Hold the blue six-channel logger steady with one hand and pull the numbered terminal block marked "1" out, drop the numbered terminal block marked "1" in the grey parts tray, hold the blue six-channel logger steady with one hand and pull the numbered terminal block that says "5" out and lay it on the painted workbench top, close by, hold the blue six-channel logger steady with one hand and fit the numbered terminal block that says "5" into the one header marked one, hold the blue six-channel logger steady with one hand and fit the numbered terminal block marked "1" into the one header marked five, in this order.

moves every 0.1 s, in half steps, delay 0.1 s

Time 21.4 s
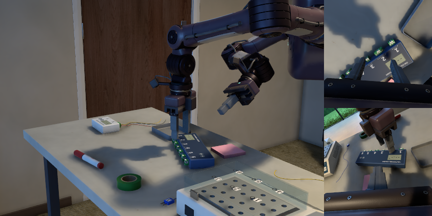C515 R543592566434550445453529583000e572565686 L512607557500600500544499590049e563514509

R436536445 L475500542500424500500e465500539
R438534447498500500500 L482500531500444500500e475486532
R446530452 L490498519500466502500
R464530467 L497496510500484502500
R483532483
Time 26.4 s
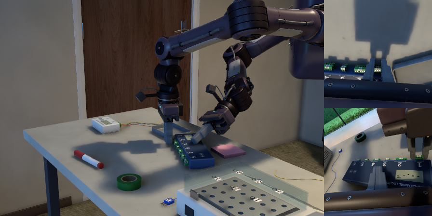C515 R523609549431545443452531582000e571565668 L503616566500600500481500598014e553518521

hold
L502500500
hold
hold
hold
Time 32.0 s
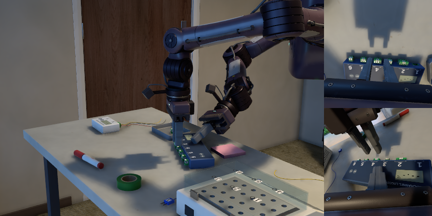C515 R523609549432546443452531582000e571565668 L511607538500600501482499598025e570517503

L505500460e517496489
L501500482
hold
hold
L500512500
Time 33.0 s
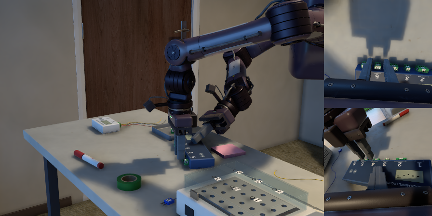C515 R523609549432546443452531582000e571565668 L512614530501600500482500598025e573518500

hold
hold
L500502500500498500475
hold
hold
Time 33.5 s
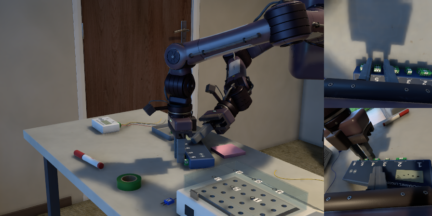C515 R523609549432546443452531582000e571565668 L512616531500600500481500598025e573519501

L500500498
hold
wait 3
L496500498
L492498497500502502500
L486498497
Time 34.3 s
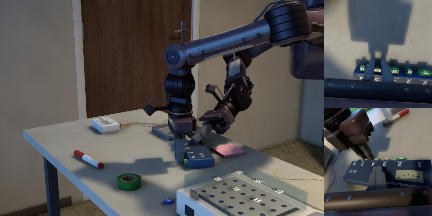C515 R523609549432546443452531582000e571565668 L512616530501600500481500598014e573519501

L482496495500500504500
L476496494
L474496494
L476496494
hold
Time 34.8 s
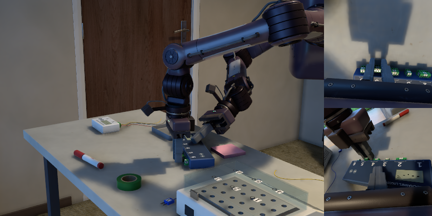C515 R523609549432546443452531582000e571565668 L509616530499600500481500598014e571519502

hold
L502500500
L498500500
L490502497
L482504495
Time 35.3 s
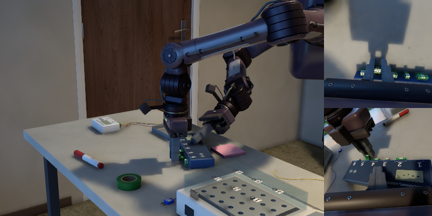C515 R523609549432546443452531582000e571565668 L508615530499600500481500598014e571519502

L476506494500500498500
L474508494
L482512497
L492514497500500500516
L498508498
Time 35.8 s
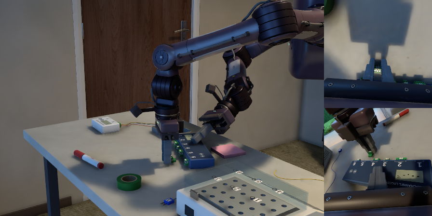C515 R523609549432546443452531582000e571565668 L503617529500600500481500598014e567519506

hold
hold
hold
hold
hold
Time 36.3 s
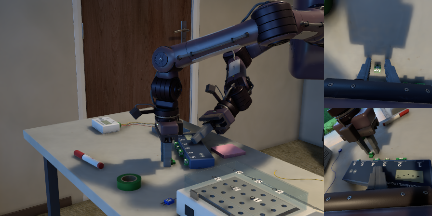C515 R523609549432546443452531582000e571565668 L502618529499600500481500598030e566519506

hold
L500490498
L500476498
L500454500
L500442500
L500450500
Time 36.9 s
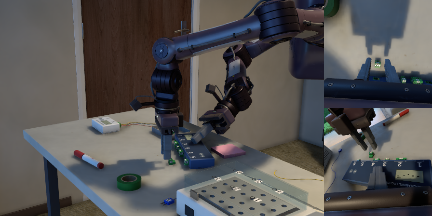C515 R523609549432546443452531582000e571565668 L502611528499600500481500598030e568518505

L500468500e500486502
L500486498e498488504
hold
hold
hold
L498510500
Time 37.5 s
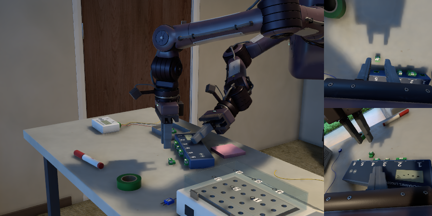C515 R523609549432546443452531582000e571565668 L502605529499600500481500598030e569515504

L498520500
L500534498500498498500
L500546498500496498500
L500546500
L500540500
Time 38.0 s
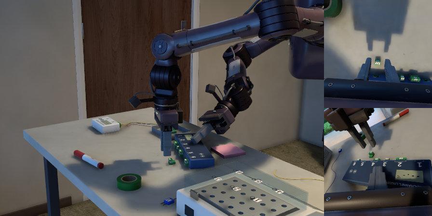C515 R523609549432546443452531582000e571565668 L502612528500600500480500598030e567517505

L500528500
L500518500
hold
hold
L498500500502500500470
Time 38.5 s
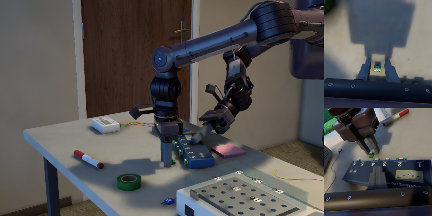C515 R523609549432546443452531582000e571565668 L502618529500600500480500598030e566519506

hold
L500502498500500500500
hold
hold
hold
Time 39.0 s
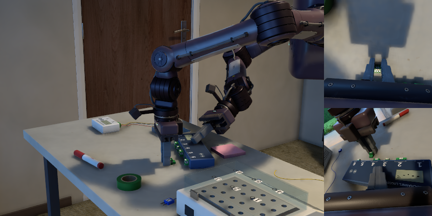C515 R523609549432546443452531582000e571565668 L502618529500600501480500598014e566519506

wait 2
R500542504 L500488500
R500542506 L500474502
L499458512
L498452528
L495468560
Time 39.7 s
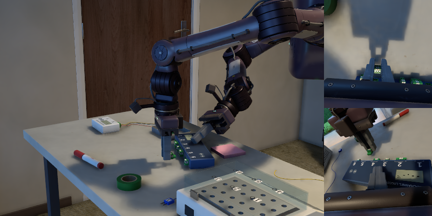C515 R523609549432546443452531582000e571565668 L502613530500600501480499598014e567518505

L495490590500502498500e465488533
L494500604e456488545
L492502604500502500500
L495504596
L498506582
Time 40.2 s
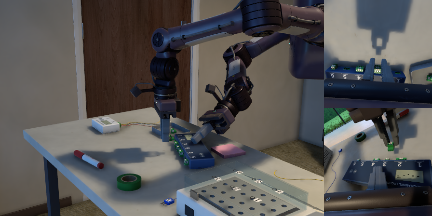C515 R523609549432546443452532582000e571565668 L501608553500600500481500598014e559515514

L500518554
L500530526
L501534508
L502528500
L502516498
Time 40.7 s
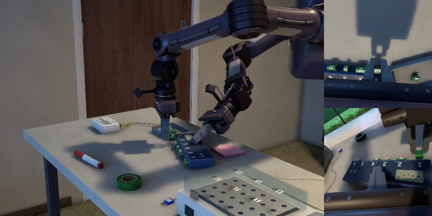C515 R523609549432546443452532582000e571565668 L501614566500600500481500598014e553517521

hold
L500502500500502500500
hold
hold
L502500498
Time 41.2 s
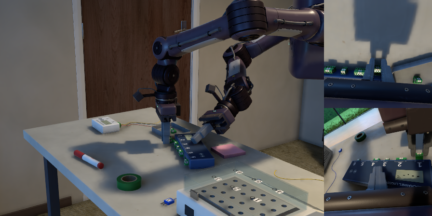C515 R523609549432546443452532582000e571565668 L502616566500600500482500598014e553518522

L506500500
L508500501
L508500501
L508500501
L510502503
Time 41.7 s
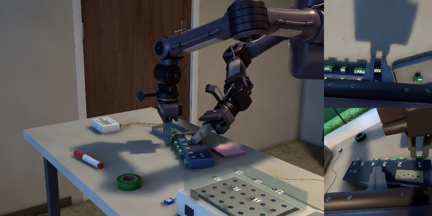C515 R523609549432546443452532582000e571565668 L503616566500600500482500598014e553518521

L510502503
hold
hold
L514504503
L520504504502500494500
L524506506503500492500
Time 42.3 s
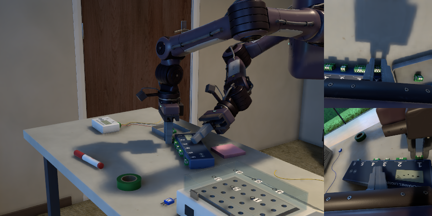C515 R523609549432546443452532582000e571565668 L504616567499600500482500598014e554518520

L528508506503500490500
R498542506 L528508506
L520506504
L514506503500502494500
L506504500500502496500
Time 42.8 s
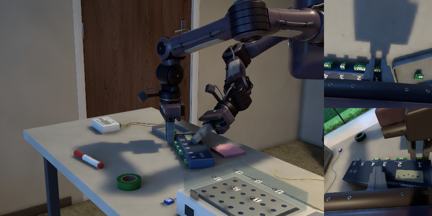C515 R523609549432546443452532582000e571565668 L505616567500600501481499598014e554518519

L500502500500500500500
L494500500
R500542506
hold
L494500498500500502500
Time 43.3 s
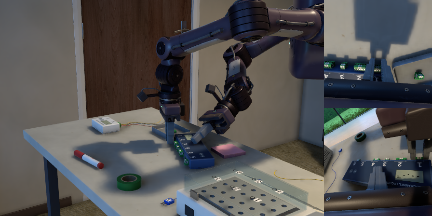C515 R523609549432546443452532582000e571565668 L505616567501600500482500598014e554518520

Le500492502
hold
hold
L496500500
L498500500500500502514
L498500500500500502511
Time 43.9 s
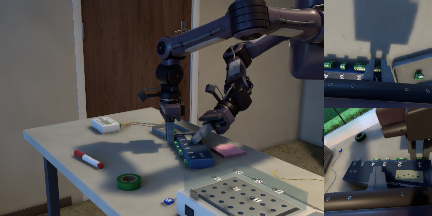C515 R523609549432546443452532582000e571565668 L505616567501600500482500598014e554518520

hold
hold
hold
hold
L500500498
L500488498
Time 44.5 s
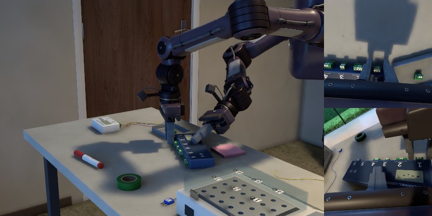C515 R523609549432546443452532582000e571565668 L505616567500600500482500598025e554517520

L498476500500500500505
L495462510
L494458524
L496472556
L496492584
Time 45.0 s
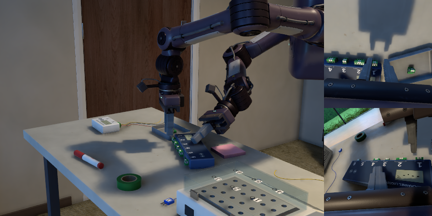C515 R523609549432546443452532582000e571565668 L504608570500600500482500598025e554515521

L497502590
L498502584
L499502560
L499502536e488496531
L499502514
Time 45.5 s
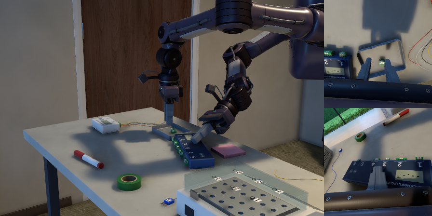C515 R523609549432546443452532582000e571565668 L504607591500600500482500598030e546515536

hold
hold
hold
L500512498
L502526498502498498500
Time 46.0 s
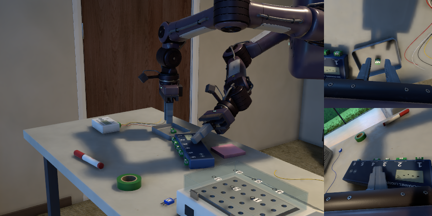C515 R523609549432546443452532582000e571565668 L504607593500600500482500598030e546514537

L502538498
L500542500500498500500
L500534500
L500522498
hold
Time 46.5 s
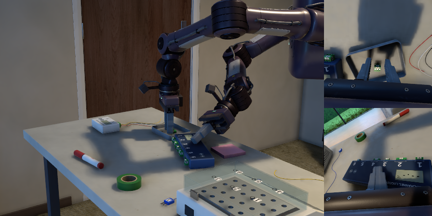C515 R523609549432546443452532582000e571565668 L504616594500600500480500598030e545519539

L498504498
L498500498500500500470
hold
hold
hold
hold
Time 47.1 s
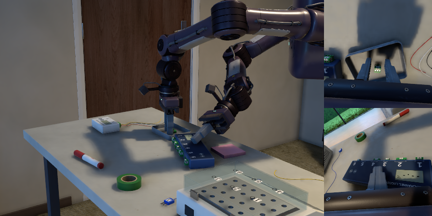C515 R523609549432546443452532582000e571565668 L504617593500600500480500598025e544519539

hold
hold
hold
L500488498
L500474496
L502462480
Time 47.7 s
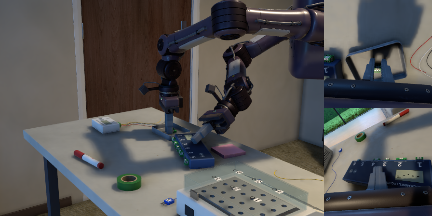C515 R523609549432546443452532582000e571565668 L504616593500600500480500598014e545519538

L503460458
L504474428
L505492404
L508500392500502500500e541494431
L506500390e545494433
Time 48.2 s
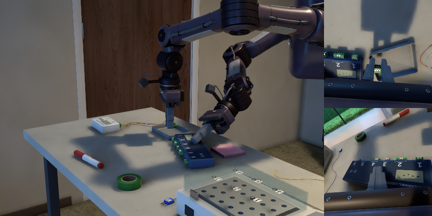C515 R523609549432546442452532582000e571565668 L505609579500600500480500598014e550515526

L506502390e547502437
L506502392500500498500e544504447
L508502392e546502451
L506500394500502500500
L506502400
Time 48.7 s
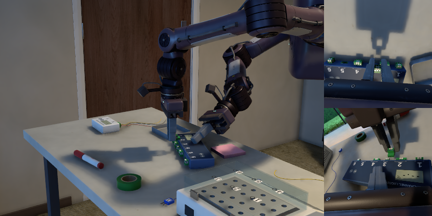C515 R523609549432546443452532582000e571565668 L507608549500600501481499598014e563515509

L507506414
L504518444
L504530472
L503534490
L502530496
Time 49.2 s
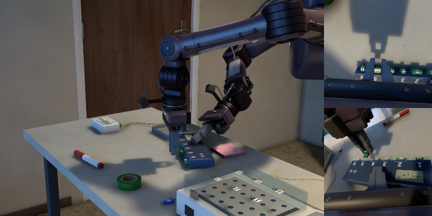C515 R523609549432546443452531582000e571565668 L508612530500600501482499598014e571518502

L502518500
hold
hold
hold
L498500500
hold
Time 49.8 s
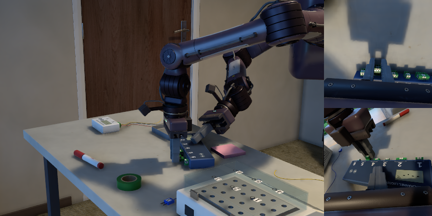C515 R523609549432546443452531582000e571565668 L509616530500600501482499598014e571519502

L502500500
L506500500
L508500501
L510500501
L510502501
L510502501
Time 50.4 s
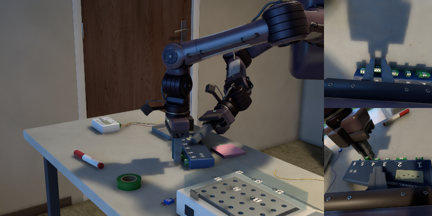C515 R523609549432546443452532582000e571565668 L510616530500600501482499598014e572519501

L510502501
hold
L508502501500500498500
hold
R498542506
